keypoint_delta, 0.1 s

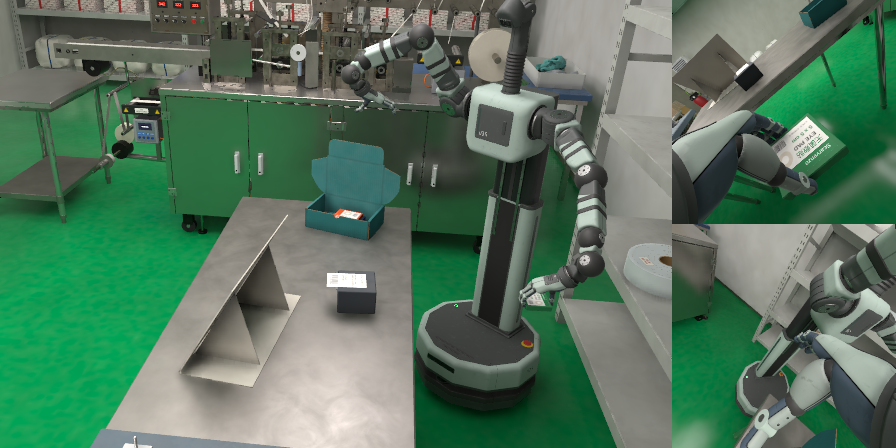R 171 654 2322, 3 95 32, 100 -4 2, 81, tips 13 -31 89, 18 110 89, 3 111 91, -10 111 88. L 617 975 1534, -5 97 24, 99 7 -8, 70, tips 13 5 105, 17 -79 107, 3 -77 106, -10 -76 103. Base. Camera 1814, 1 44 90, 100 -3 0

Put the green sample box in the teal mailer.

R499500498500501501500501501t500500500i500500500m500500500r500500500 L499501499485499501516501499t499485502i500501500m501509500r500505500 B471480512
